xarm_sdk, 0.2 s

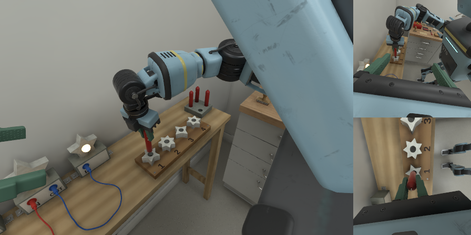R 560 -37 139, 2 -18 -98, -100 -7 -1, 20. L 494 250 370, -16 -90 -40, -99 17 1, 110. Base. Camera 218 255 566, 47 -63 -62, -81 -59 -1
right.set_servo_cartesian([560.4, -37.0, 139.3, -179.7, -10.2, -86.2])
right.set_gripper_position(156)
left.set_servo_cartesian([493.9, 250.0, 370.2, 178.4, -66.4, -98.1])
left.set_gripper_position(850)
base.move(0.0, 0.0, 0.0)

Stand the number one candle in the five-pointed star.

right.set_servo_cartesian([560.5, -36.8, 138.2, -179.7, -10.2, -86.1])
right.set_gripper_position(105)
left.set_servo_cartesian([493.9, 250.1, 370.1, 178.4, -66.4, -98.1])
